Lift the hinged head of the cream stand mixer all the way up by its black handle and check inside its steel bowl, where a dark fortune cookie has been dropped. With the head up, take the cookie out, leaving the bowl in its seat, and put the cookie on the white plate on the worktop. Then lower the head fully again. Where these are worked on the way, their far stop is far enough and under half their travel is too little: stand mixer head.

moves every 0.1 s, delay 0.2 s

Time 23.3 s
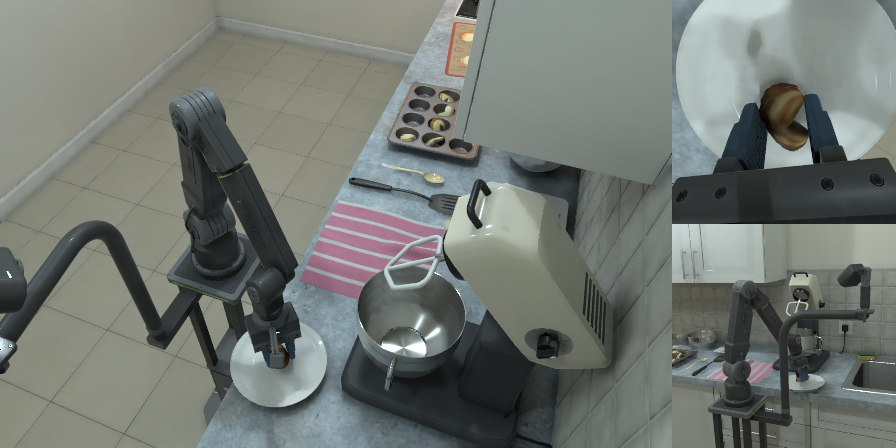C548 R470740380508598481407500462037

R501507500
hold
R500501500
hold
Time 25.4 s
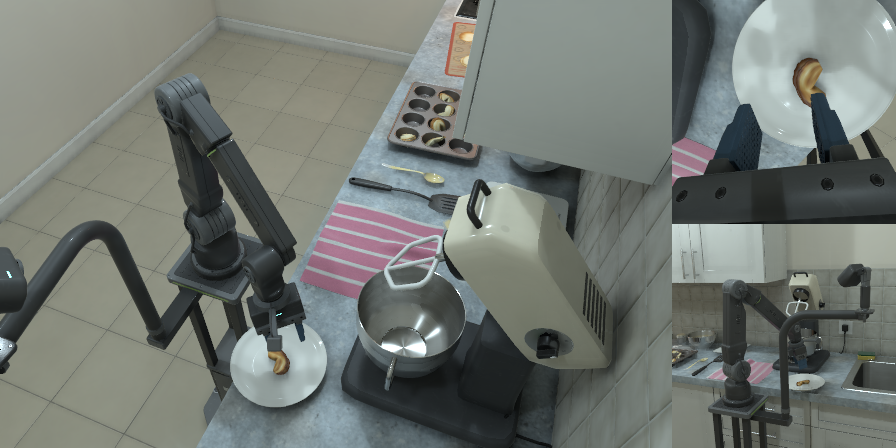C548 R476721382519597483406513470047

R523447505503507487500
R524448504503508487500
R525448503503508487500
R526448502503507487500
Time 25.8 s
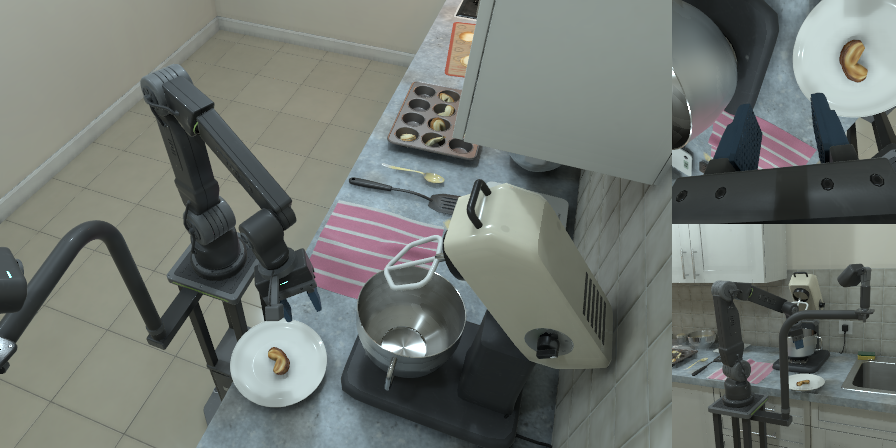C548 R485698384535592484407532481047

R527448501502507488500
R528449501502507488500
R529450500502507488500
R530451499503507488500
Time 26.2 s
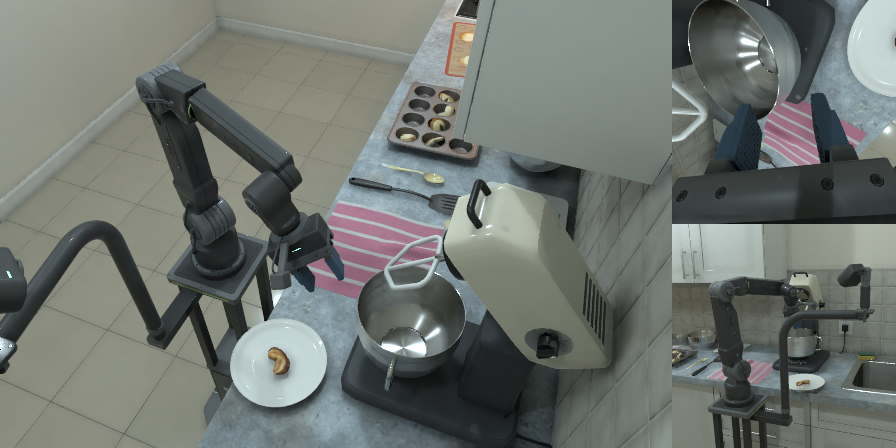C548 R497676385550585482413549492047

R531451499503507489500
R532451498502507489500
R533452497502507488500
R534454496502507488500
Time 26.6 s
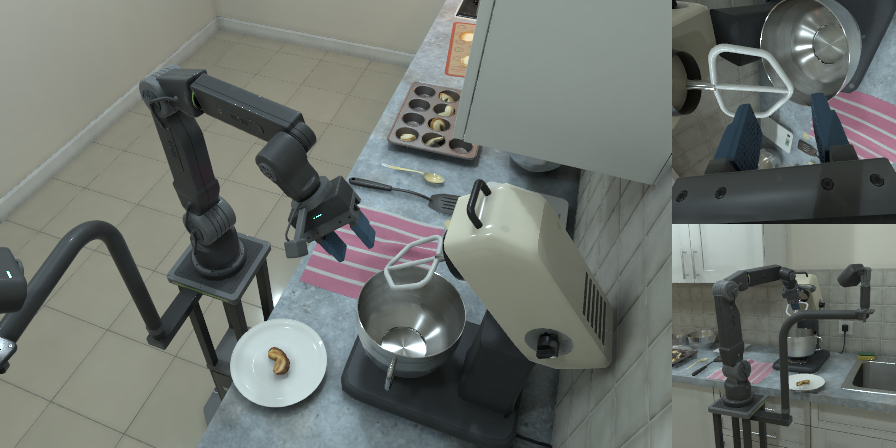C548 R509655385561577479422563503047

R536455495502506489500
R538456495502506489500
R539459494502506490500
R539463493502506491500
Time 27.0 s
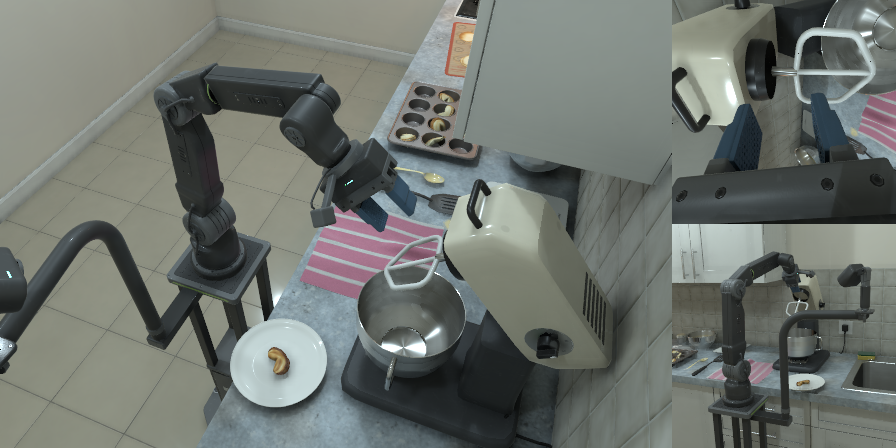C548 R524635383570567475434574512047

R537472492501505493500
R533484492501503494500
R527496492501502496500
R521505492
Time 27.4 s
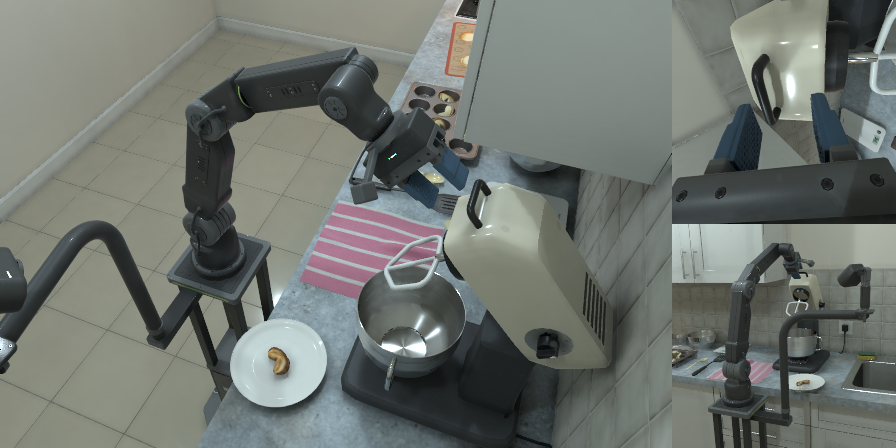C548 R540621381575559471444581520047

R515509494
R510507496
R506504498
hold
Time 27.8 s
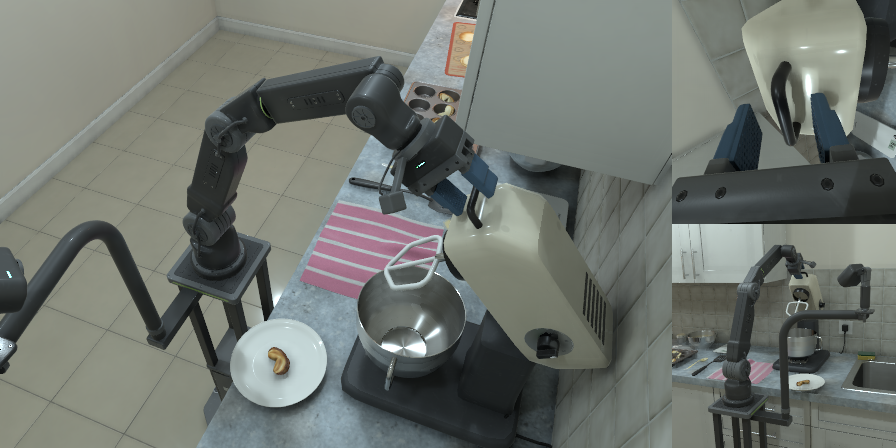C548 R548623378576558471446582521047

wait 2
R500500500500500500460
R500500500500500500460
R500500500500500500460
hold
R500500500500500500460
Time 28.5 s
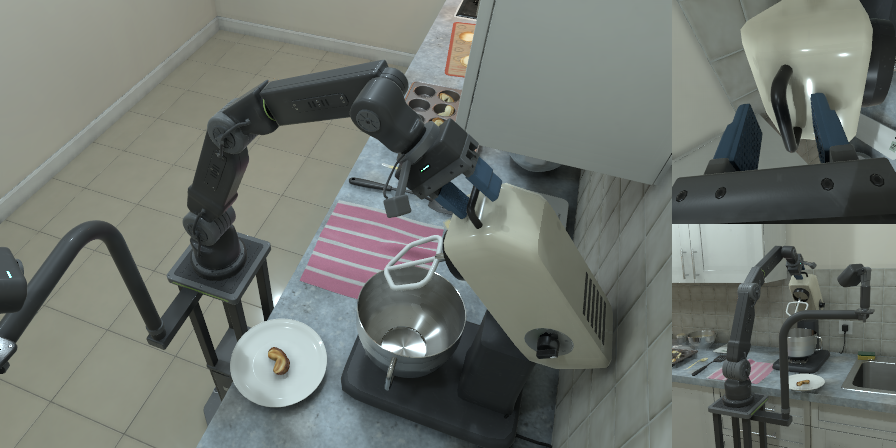C548 R549624378576557471447582521047

R500500500500500500466
hold
hold
hold
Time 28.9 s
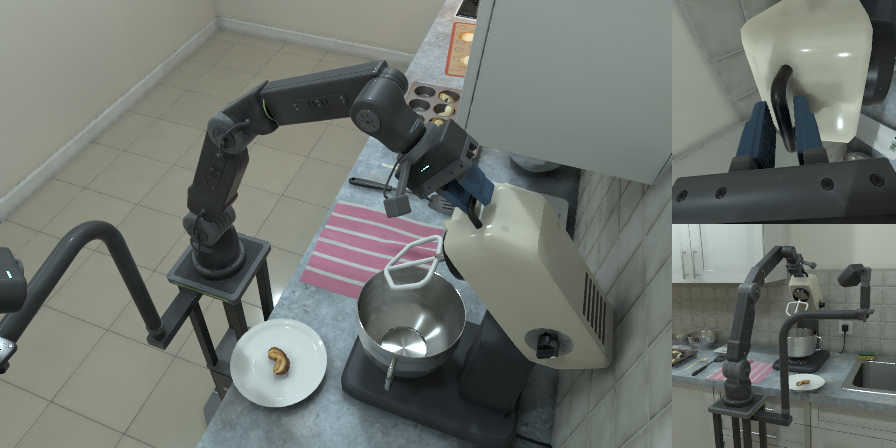C548 R549624378576557471447582521016

hold
R498501501
R493504502
R485510506
R475518509
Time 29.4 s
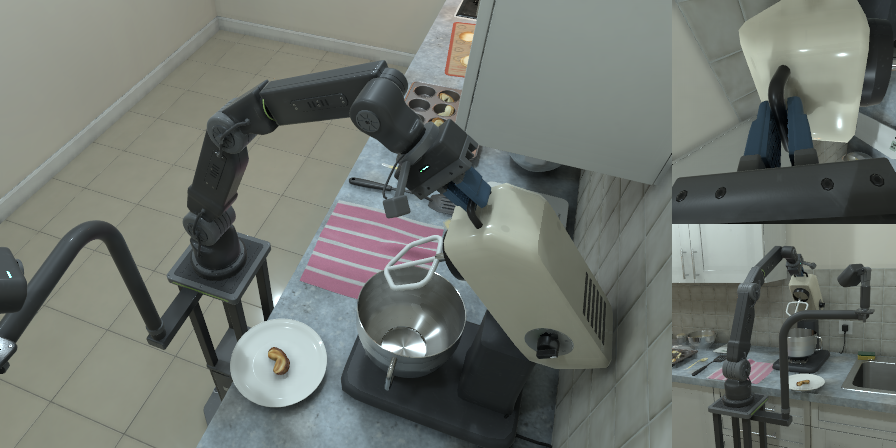C548 R549624378576557471447582521011

R469525512
R467529512
R468532512
R470534511
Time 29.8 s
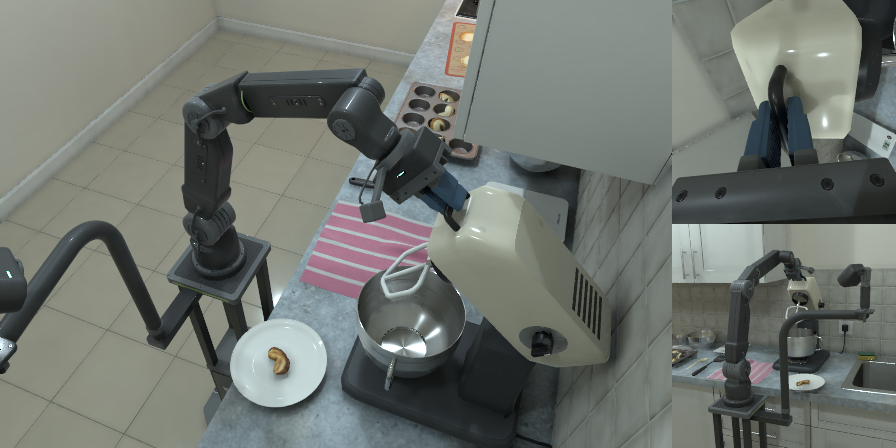C548 R540630381577556470448583521010

R473536510
R475537509
R478538508
R480539508
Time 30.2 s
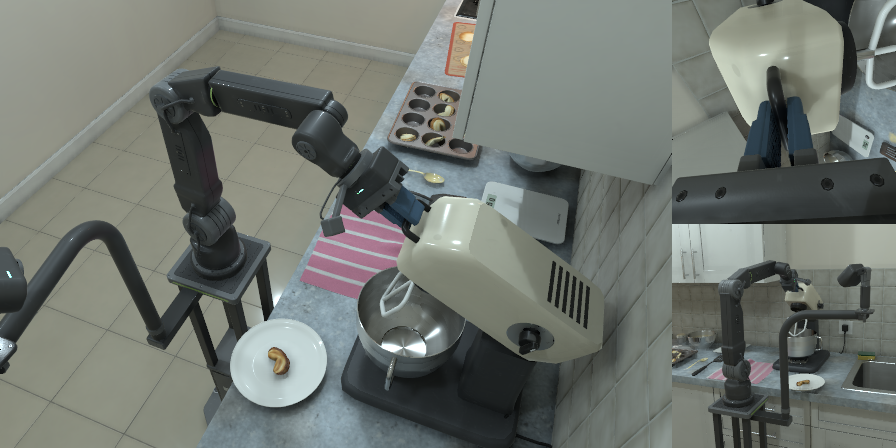C548 R528643386577556470448583520011

R482540507
R484540506
R487537505
R490532504
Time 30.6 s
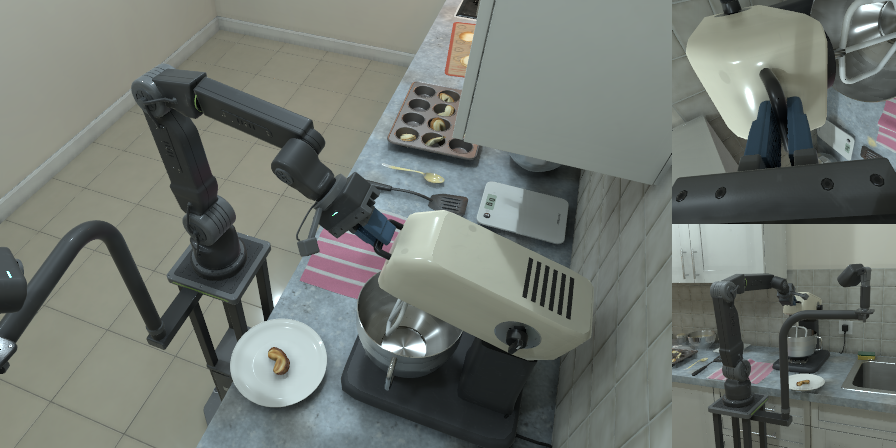C548 R519659389577556470447583519011

R493526502
R495521502
R497514501
R498508500
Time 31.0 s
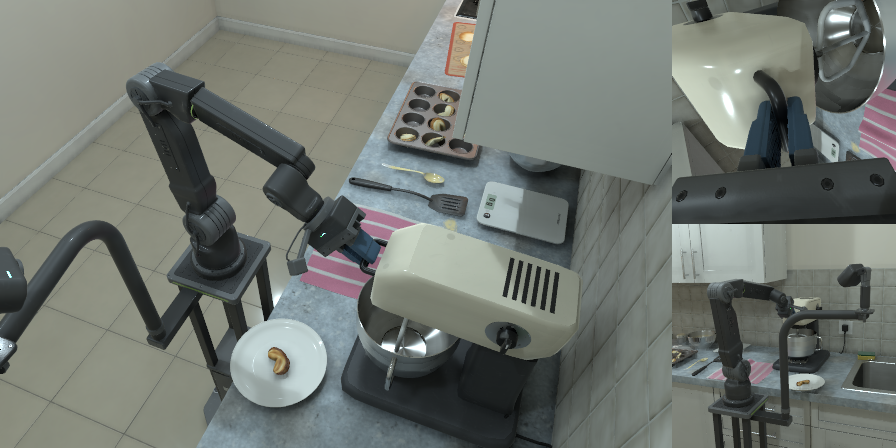C548 R515673391577557470446582519011

R499504500
hold
hold
R499504500502501500523
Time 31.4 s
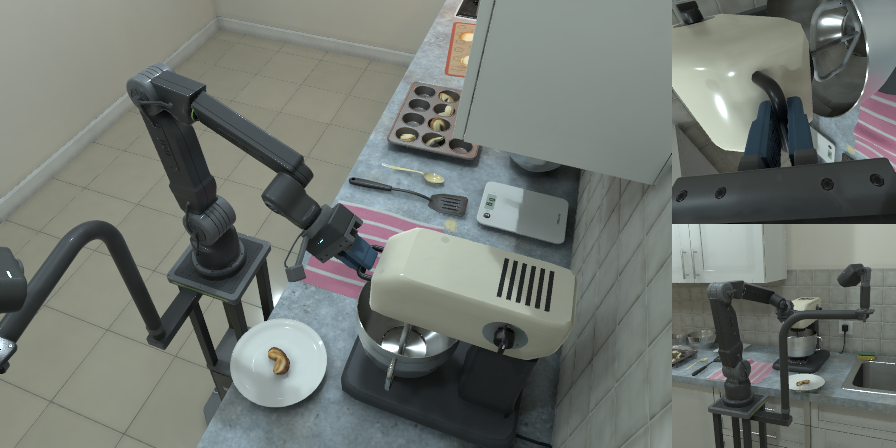C548 R514676391577556470447583519011

hold
hold
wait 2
R501499500501500500500
hold
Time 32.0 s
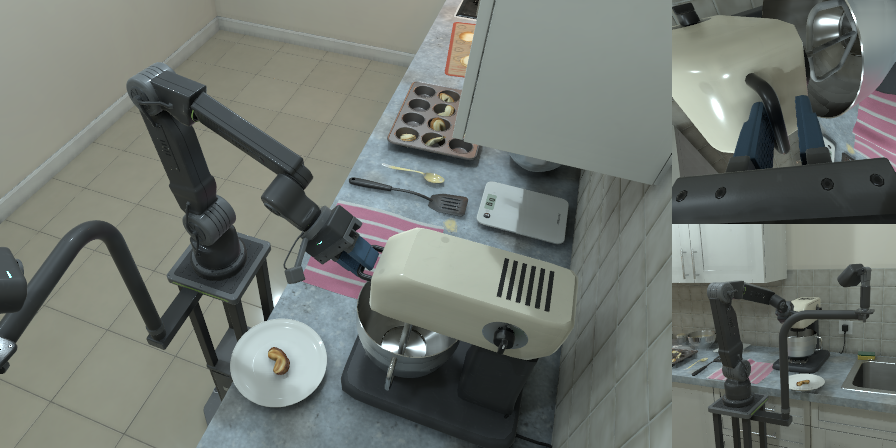C548 R514677391577557470447582520027

R500500500
R498498501
R496495502
R490489504
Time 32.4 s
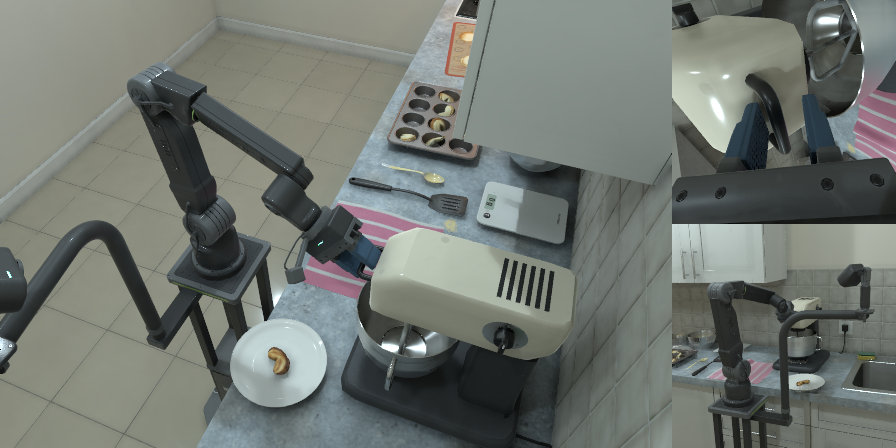C548 R514677391577557471447582521034

R481483508
R474478511
R469476512
R472478511
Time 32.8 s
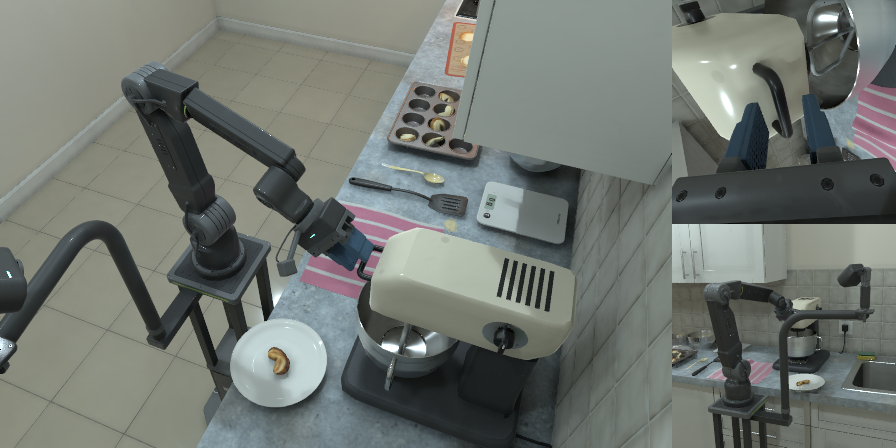C548 R509673393577557471447582521034

R480484508
R489491504
R495497501
hold
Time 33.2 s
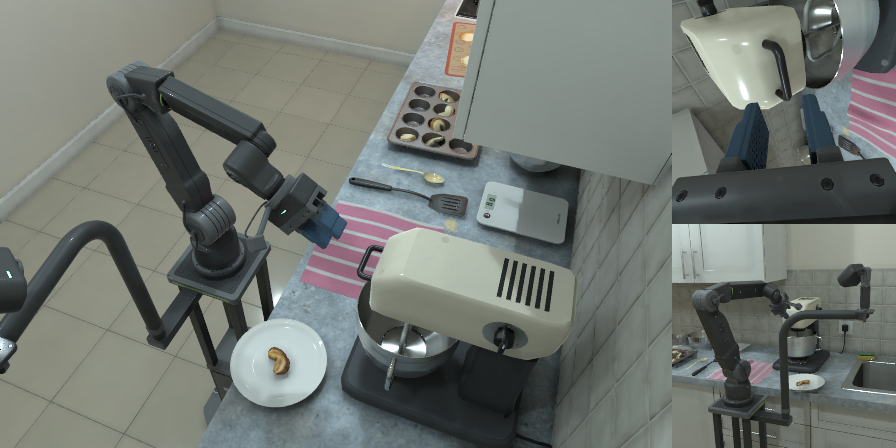C548 R498664398577557471447582521034

hold
hold
hold
hold
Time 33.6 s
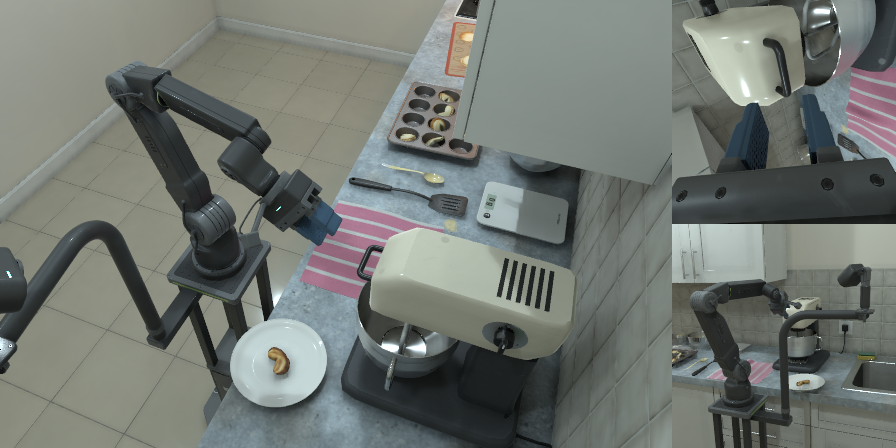C548 R497663398577557471447582521034

hold
hold
hold
hold
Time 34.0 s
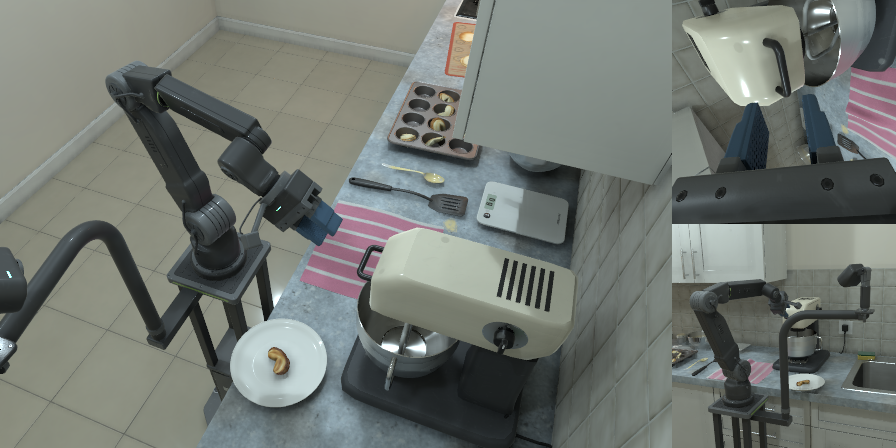C548 R497663398577557471447582521034

hold
hold
hold
hold
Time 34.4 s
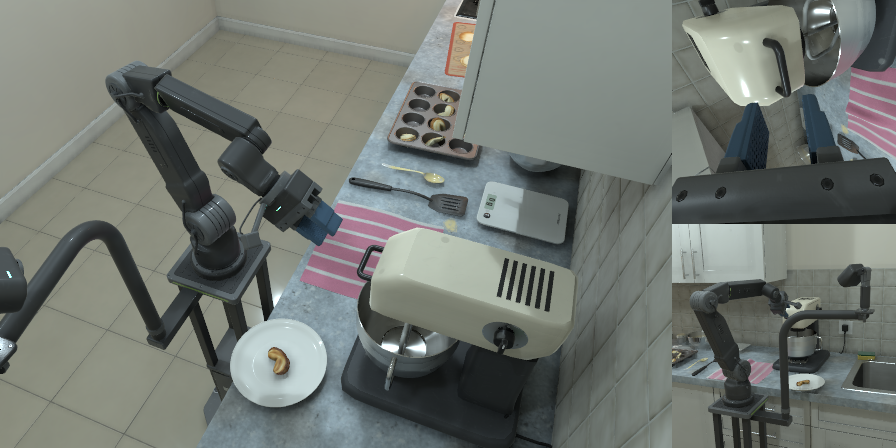C548 R497663398577557471447582521034

done
